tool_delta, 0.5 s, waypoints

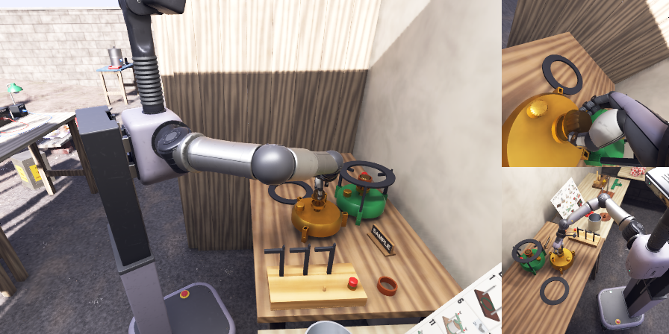R 238 552 817, 0 100 0, 17 0 99, 34, tips 12 16 104, 20 62 105, 5 63 105, -8 36 47. Base. Camera 697, 0 48 88, 100 1 0

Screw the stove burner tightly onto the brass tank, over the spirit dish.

R500500500500500499511t500494500i500506500m500506500r500499505 B500500500
